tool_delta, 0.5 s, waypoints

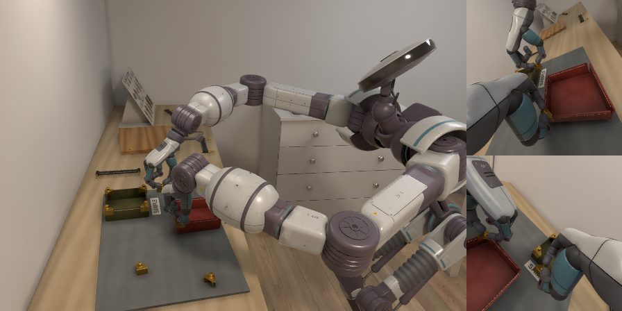R -234 652 1249, 0 100 -1, -83 -1 -56, 0, tips 24 42 133, 27 69 136, 9 56 79. L -156 688 1093, -1 100 2, 63 2 -78, 3, tips 24 -39 133, 27 -70 136, 9 -55 79. Base. Camera 744, 1 39 92, 100 -3 0

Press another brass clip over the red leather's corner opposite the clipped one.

R499500500500500500501t500506498i501495496m500500500 L500500500500500500512t500506501i499488499m500501512 B500500500
